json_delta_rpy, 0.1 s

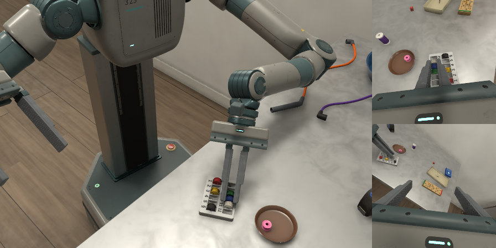R 485 -461 258, 80 23 -55, 47 -81 35, 128. L 626 -114 31, 46 -53 -71, -76 -66 0, 17. Camera 973 -506 724, -59 44 -68, 60 80 1

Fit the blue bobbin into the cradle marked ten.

{"left": {"position": {"x": 0.7, "y": 0.4, "z": 0.5}, "grip": 0.25}}
